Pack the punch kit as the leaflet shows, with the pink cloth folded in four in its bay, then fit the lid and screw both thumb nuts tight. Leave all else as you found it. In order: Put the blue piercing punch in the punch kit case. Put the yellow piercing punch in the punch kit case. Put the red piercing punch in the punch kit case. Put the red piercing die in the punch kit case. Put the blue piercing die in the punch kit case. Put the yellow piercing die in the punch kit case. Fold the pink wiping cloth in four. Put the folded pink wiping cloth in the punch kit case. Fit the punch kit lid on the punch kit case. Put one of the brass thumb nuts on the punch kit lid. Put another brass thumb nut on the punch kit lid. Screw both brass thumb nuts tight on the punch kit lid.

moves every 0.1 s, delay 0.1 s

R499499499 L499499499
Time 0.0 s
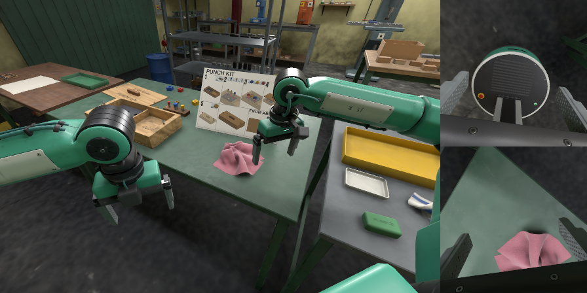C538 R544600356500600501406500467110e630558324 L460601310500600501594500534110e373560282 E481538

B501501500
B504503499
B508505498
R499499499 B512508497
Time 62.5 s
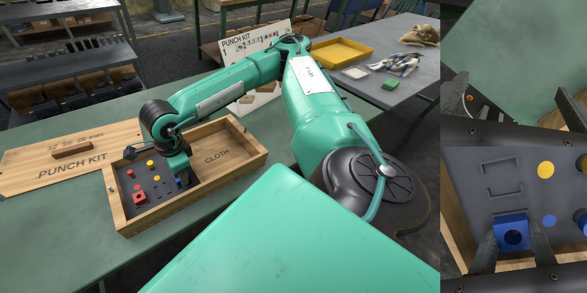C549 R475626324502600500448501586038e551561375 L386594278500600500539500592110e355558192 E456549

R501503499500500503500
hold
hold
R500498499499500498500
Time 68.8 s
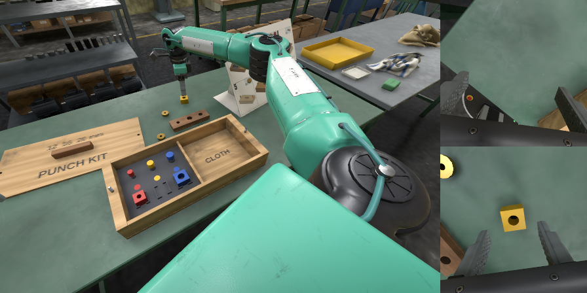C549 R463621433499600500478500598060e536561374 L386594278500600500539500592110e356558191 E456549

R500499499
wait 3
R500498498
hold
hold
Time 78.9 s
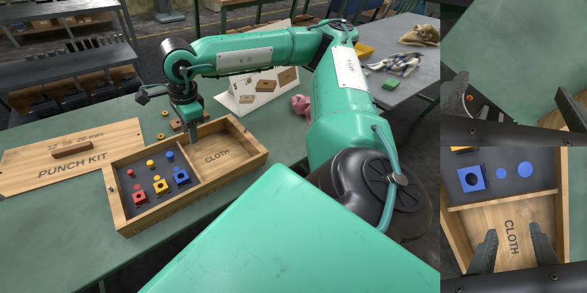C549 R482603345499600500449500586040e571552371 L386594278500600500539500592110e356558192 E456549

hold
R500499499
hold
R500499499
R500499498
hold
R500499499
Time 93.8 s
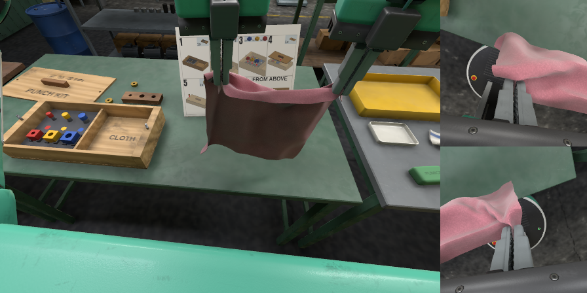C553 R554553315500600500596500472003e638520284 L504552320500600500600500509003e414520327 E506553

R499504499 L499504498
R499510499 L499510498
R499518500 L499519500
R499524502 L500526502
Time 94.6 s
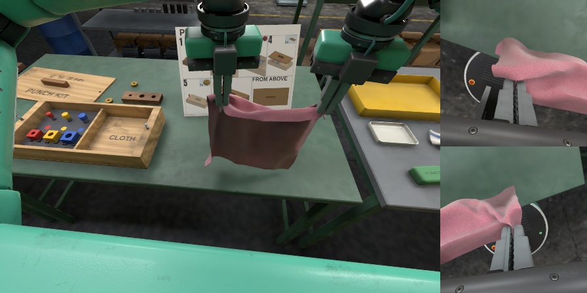C553 R554570320500600500596500472003e639528287 L505570325500600500600500509003e413530330 E506553

R501523522500500500500 L501523522
R501523523e497510508 L501523522
R502523523 L502523523e501514504
R502522523 L502523523e502513504
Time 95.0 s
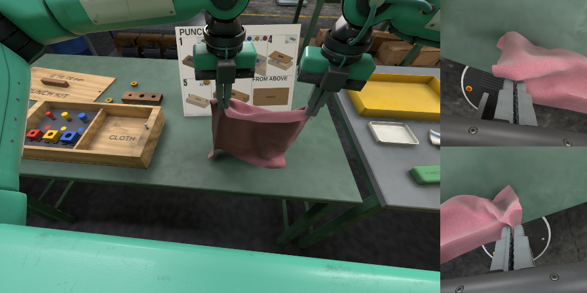C553 R555580331500600500596500472003e638533291 L505580336500600500600500509003e413536332 E506553

R502522523 L502523523e503513504
R501522523 L502523523
R501522523 L501522523
R502522523 L501522523
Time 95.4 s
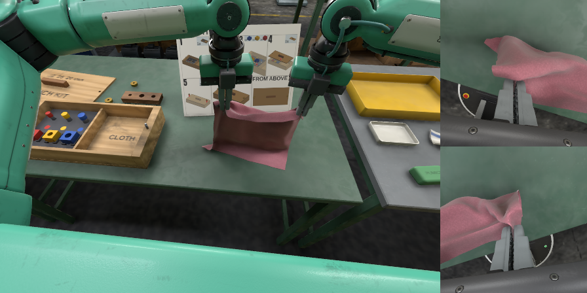C553 R556591341500600500596500472003e636538295 L506590346500600500600500509003e414542334 E506553

R502522523 L502522523
R501521522 L502521521
R501517517 L501517517
R501511511 L500512512
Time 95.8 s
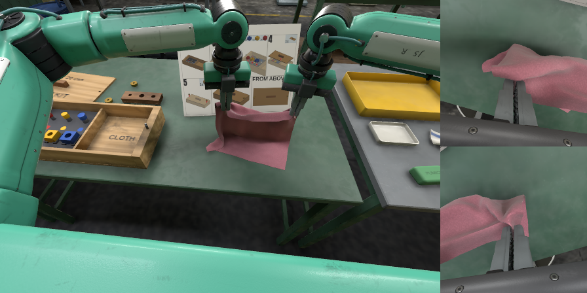C553 R557600351500600500596500472003e633543299 L507599356500600500600500508003e416548335 E506553

R500505505 L500505505
hold
L500499499
R499499499
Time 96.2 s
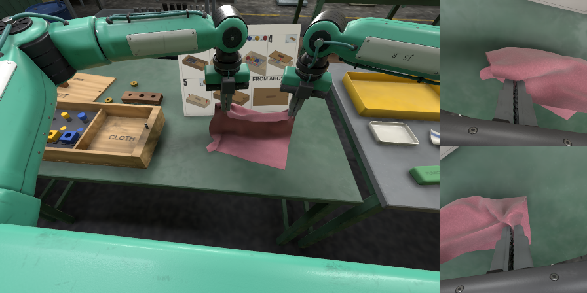C553 R557602353500600500596500472003e633544300 L508601357500600500600500509003e417549336 E506553

hold
hold
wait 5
R498495496 L498495496500499500500
R497490492 L496490492500498500500
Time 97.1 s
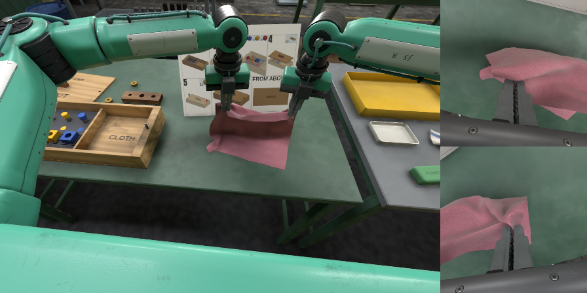C553 R557602353500600500596500472003e633544300 L508601357500600500600500509003e417549335 E506553

R495482486 L494482487500497500500
R492475481 L492475482500496500500e490485495
R490469477 L489469477500494500500
R489466474e499480495 L488466473500493500500
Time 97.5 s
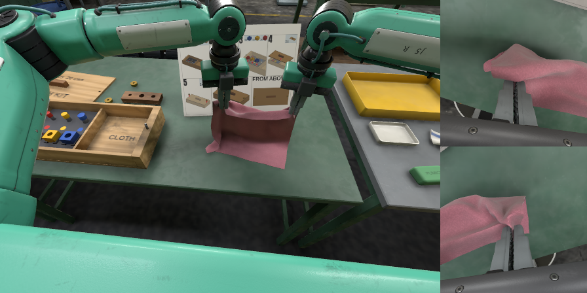C553 R555595347500600500596500472003e633541298 L505594352500600501599500513003e414544334 E506553

R489464473e498480495 L488465473500493500500
R489464473e497482496 L488464473500493500500
R489466474 L488465474499493500500
R489467474 L488466475499493500500
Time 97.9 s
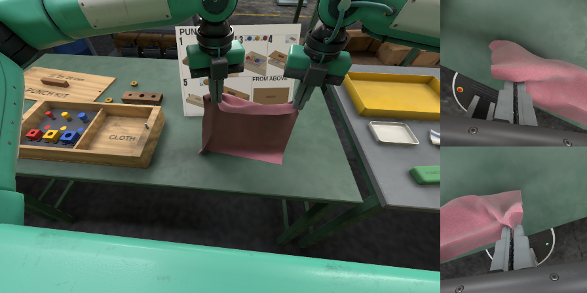C553 R550578335500600501596500472003e633530295 L500577340501600501597499525003e407534329 E506553

R490469475 L488468476500493501500
R491469476 L489469476500494501500
R491470477 L490471477499494500500
R491472478 L490472479499494500500
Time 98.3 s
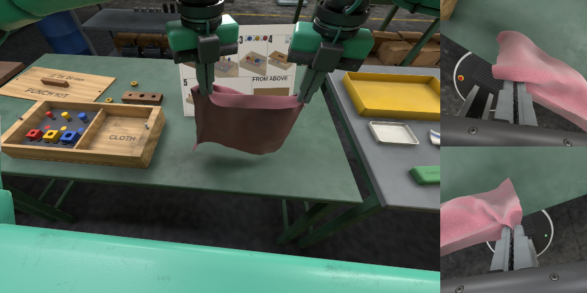C553 R546566326500600500596501472003e632525294 L495565331500600501594500533003e404528326 E506553

R492476481 L490475481500495500500
R493479484 L492479483500496500500
R495485488 L495485488500497500500
R497490492 L497490492500498500500
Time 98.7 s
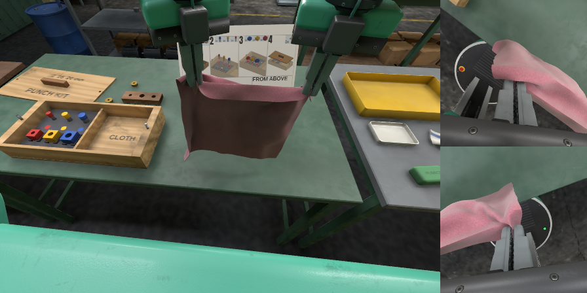C553 R542554317500600500596501472003e630518292 L491554322500600501591499541003e401521322 E506553

L498495496
hold
hold
hold
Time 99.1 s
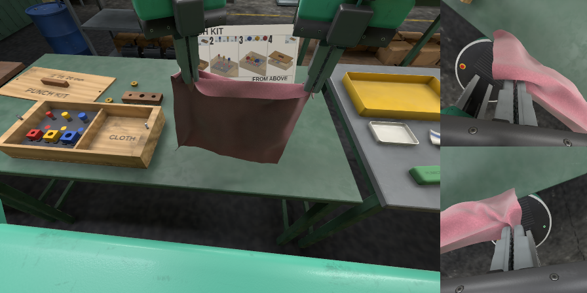C553 R542553316500600500596500472003e629517292 L491552321500600501591499542003e401520321 E506553

hold
hold
R500499498
L501499498
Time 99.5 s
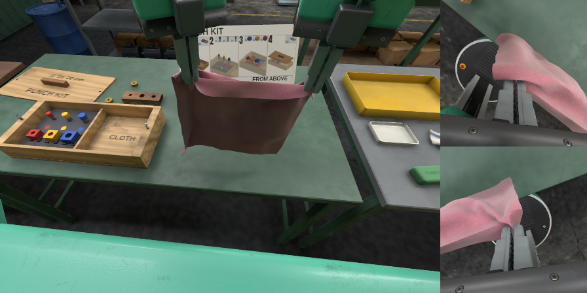C553 R542553316500600500596500472003e629517292 L491552321500600501591499542003e401520322 E506553

hold
L500499499
hold
hold
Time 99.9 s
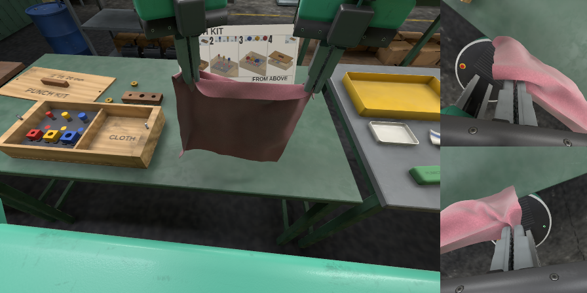C553 R542553316500600500596500472003e629517292 L491552321500600501591499542003e401520322 E506553

hold
hold
hold
hold
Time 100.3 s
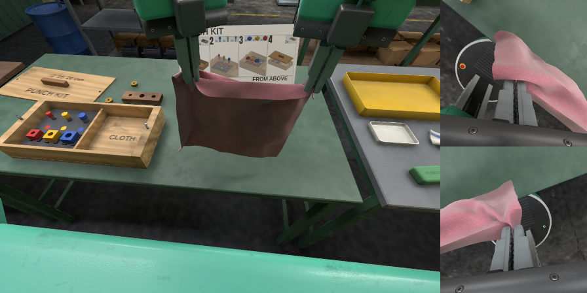C553 R542553316500600500596500472003e629517292 L491552321500600501591499542003e401520322 E506553

hold
hold
hold
hold
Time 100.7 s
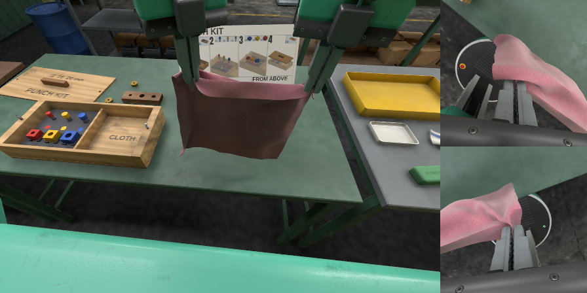C553 R542553316500600500596500472003e629517292 L491552321500600501591499542003e401520322 E506553

hold
hold
hold
hold
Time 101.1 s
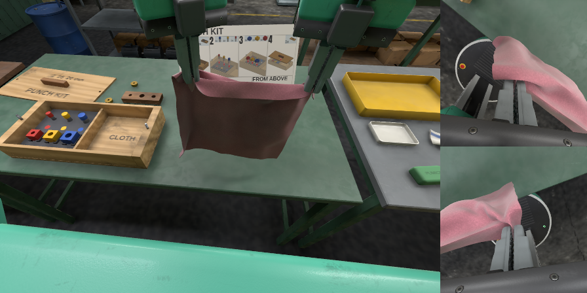C553 R542553316500600500596500472003e629517292 L491552321500600501591499542003e401520322 E506553

hold
hold
hold
hold
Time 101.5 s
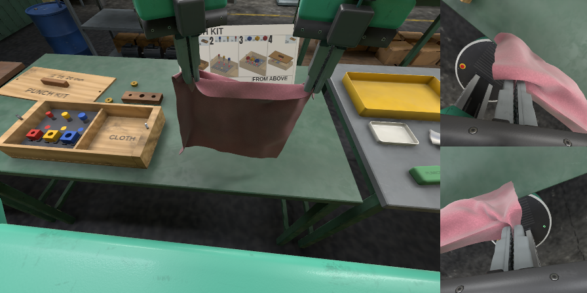C553 R542553316500600500596500472003e629517292 L491552321500600501591499542003e401520322 E506553

hold
hold
hold
hold
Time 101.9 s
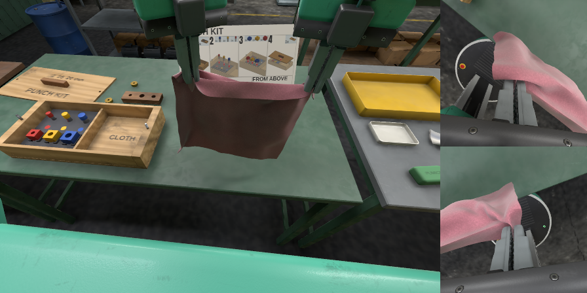C553 R542553316500600500596500472003e629517292 L491552321500600501591499542003e401520322 E506553

hold
hold
hold
hold
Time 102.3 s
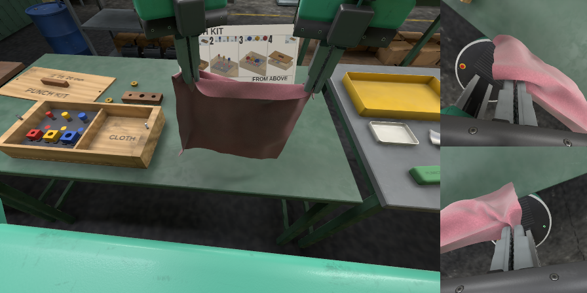C553 R542553316500600500596500472003e629517292 L491552321500600501591499542003e401520322 E506553

hold
hold
hold
R500500504 L500501504
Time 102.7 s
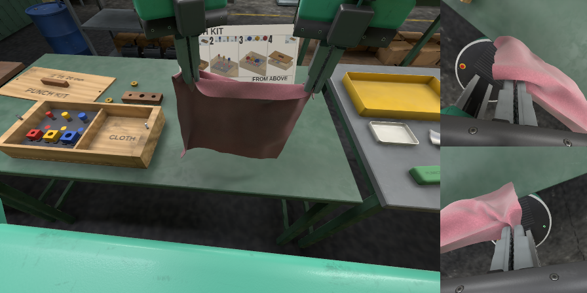C553 R542553316500600500596500472003e629517292 L491552321500600501591499542003e401520322 E506553

R500502511 L500502511
R500505521e496503506 L500505521e501505503
R501507530 L500507530e502507504
R501508537 L500509536e503510506
